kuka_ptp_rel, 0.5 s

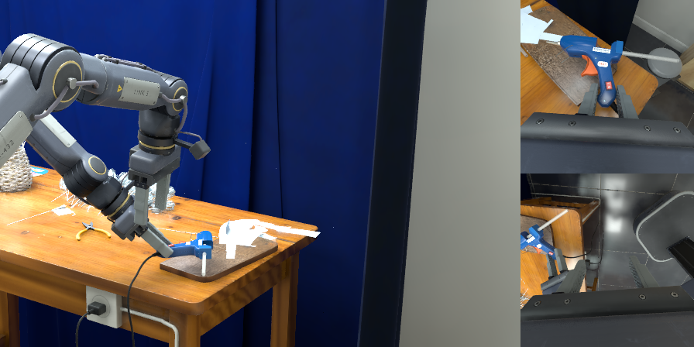R joints -47 68 -5 50 -1 73 81, 465 227 216, -7 14 -99, -59 -80 -7, 68. L joints 68 47 38 106 2 -6 -69, 523 410 70, 71 -11 -69, -17 -99 -1, 28. Torso joints 512. Camera 245 -1265 717, 26 93 -27, 96 -26 3

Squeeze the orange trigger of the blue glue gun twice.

R: PTP_REL {A1 -0.03, A2 -0.09, A3 -0.01, A4 0.14, A5 -0.01, A6 -0.08, A7 0.03}
L: PTP_REL {A1 -5.71, A2 4.75, A3 -6.48, A4 -8.64, A5 3.15, A6 -0.64, A7 2.57}
L: GRIP(0.0)
